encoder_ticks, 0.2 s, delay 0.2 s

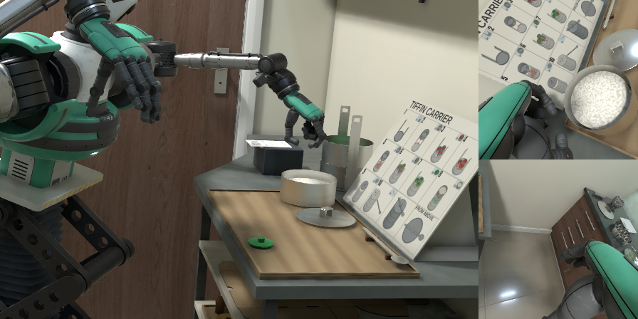R joints 123 99 -59 137 -81 103 -133, 327 -335 311, -1 0 -100, 98 -18 -1, 96, tips 15 -12 123, 21 106 124, 4 106 125, -13 107 122, -28 104 102. L joints 115 101 -99 117 85 -57 3, 468 425 121, 4 4 -100, -98 22 -3, 13, tips 18 -27 106, 18 -66 108, 7 -43 74, -10 -40 66, -21 -39 60. Torso joints 185. Base. Camera 838 -1458 535, -26 94 -23, 95 29 8
3442,3178,1373,3605,1123,3219,533,96,15,-12,123,21,106,124,4,106,125,-13,107,122,-28,104,102,3356,3201,923,3374,3016,1403,2085,13,18,-27,106,18,-66,108,7,-43,74,-10,-40,66,-21,-39,60,185,0,0,2048

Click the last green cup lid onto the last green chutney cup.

3442,3178,1373,3605,1123,3218,532,96,15,-12,123,21,106,124,4,106,125,-13,107,122,-28,104,102,3294,3103,926,3523,2788,1401,2325,13,18,-27,106,17,-66,108,7,-43,74,-10,-40,65,-21,-39,59,185,0,0,2048
